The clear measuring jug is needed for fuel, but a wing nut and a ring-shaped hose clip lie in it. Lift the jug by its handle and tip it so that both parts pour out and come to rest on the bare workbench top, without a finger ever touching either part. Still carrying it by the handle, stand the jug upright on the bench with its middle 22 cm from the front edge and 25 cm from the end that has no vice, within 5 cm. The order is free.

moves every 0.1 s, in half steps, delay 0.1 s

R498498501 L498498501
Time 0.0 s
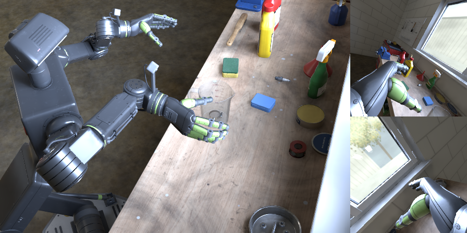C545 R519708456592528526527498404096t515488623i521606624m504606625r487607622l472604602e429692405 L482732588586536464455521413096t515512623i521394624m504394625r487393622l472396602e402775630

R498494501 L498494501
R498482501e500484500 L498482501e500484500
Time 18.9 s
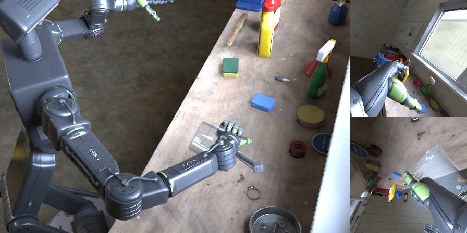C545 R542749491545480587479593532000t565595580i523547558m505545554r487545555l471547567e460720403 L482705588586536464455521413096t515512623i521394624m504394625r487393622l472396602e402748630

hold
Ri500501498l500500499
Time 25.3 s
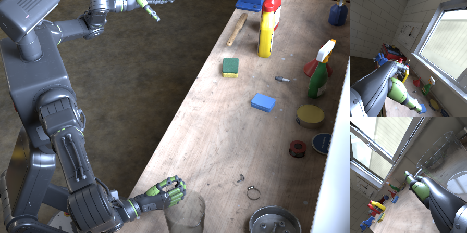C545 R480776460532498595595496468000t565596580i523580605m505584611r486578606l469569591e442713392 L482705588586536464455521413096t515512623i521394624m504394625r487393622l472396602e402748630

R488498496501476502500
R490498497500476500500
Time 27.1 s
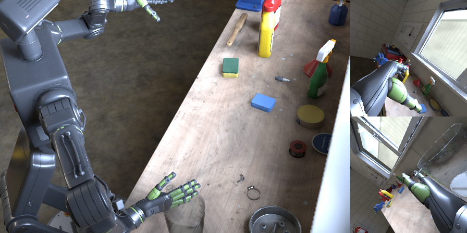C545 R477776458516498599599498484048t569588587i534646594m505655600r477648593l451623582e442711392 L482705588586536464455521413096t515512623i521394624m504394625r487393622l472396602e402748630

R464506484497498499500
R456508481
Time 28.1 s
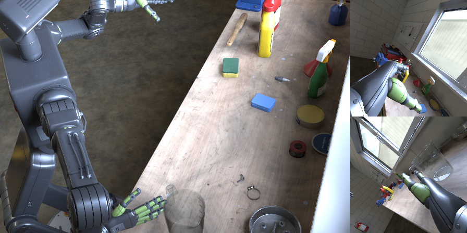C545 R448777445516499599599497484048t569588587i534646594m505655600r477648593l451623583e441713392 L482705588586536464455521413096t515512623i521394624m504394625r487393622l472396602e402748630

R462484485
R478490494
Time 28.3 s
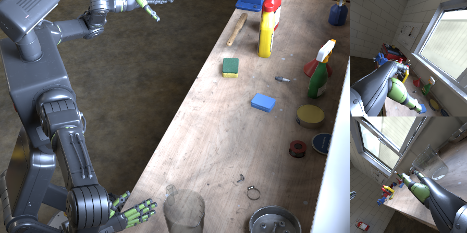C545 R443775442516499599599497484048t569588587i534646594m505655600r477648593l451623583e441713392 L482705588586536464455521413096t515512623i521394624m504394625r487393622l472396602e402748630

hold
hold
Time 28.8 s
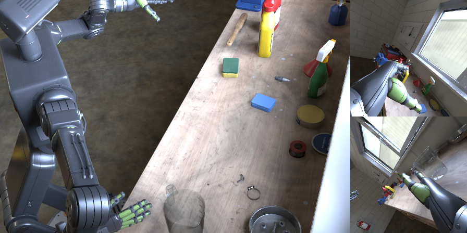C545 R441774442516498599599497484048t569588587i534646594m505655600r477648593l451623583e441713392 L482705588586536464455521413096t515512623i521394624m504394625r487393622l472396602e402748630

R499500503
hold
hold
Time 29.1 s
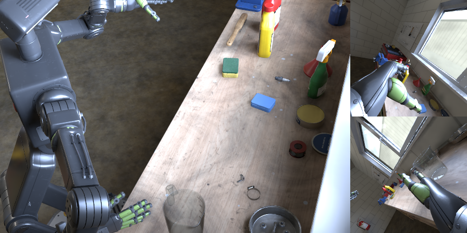C545 R442774442516498599599497484048t569588587i534646594m505655600r477648593l451623583e441713392 L482705588586536464455521413096t515512623i521394624m504394625r487393622l472396602e402748630

hold
hold
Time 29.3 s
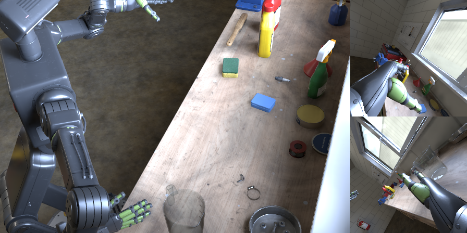C545 R442774442516498599599497484048t569588587i534646594m505655600r477648593l451623583e441713392 L482705588586536464455521413096t515512623i521394624m504394625r487393622l472396602e402748630

hold
hold
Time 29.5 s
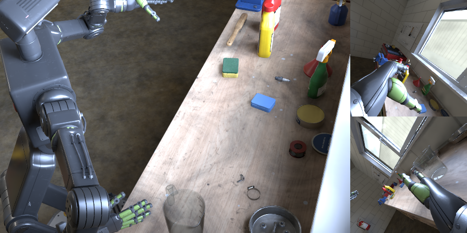C545 R442774442516498599599497484048t569588587i534646594m505655600r477648593l451623583e441713392 L482705588586536464455521413096t515512623i521394624m504394625r487393622l472396602e402748630

hold
hold
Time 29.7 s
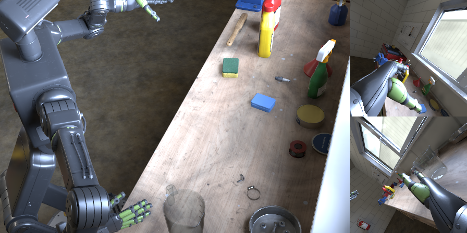C545 R442774442516498599599497484048t569588587i534646594m505655600r477648593l451623583e441713392 L482705588586536464455521413096t515512623i521394624m504394625r487393622l472396602e402748630

hold
hold
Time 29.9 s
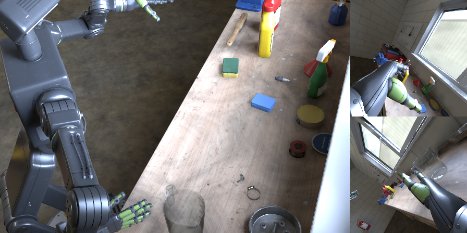C545 R442774442516498599599497484048t569588587i534646594m505655600r477648593l451623583e441713392 L482705588586536464455521413096t515512623i521394624m504394625r487393622l472396602e402748630

done
